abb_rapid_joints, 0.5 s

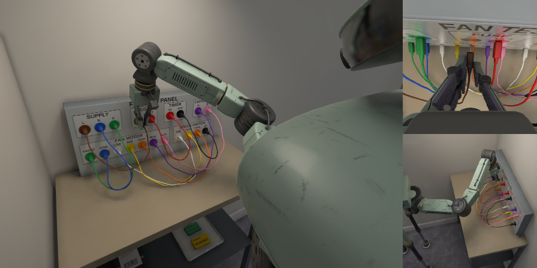R joints 37 106 -68 84 92 -101 47, 813 71 207, 30 2 -95, 6 -100 0, 12. Torso joints 611. Base. Camera 122 272 529, 74 -49 -46, -52 -85 7
MoveAbsJ [36.8,106.4,-67.8,84.5,91.7,-101.2,46.7], vmax, fine, tool0;
g_MoveTo 12.0;
Set_torso [610.6];
Set_base [0.0,0.0,0.0];

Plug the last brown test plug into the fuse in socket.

MoveAbsJ [36.2,106.4,-68.1,83.1,91.4,-101.1,46.0], vmax, fine, tool0;
g_MoveTo 0.3;
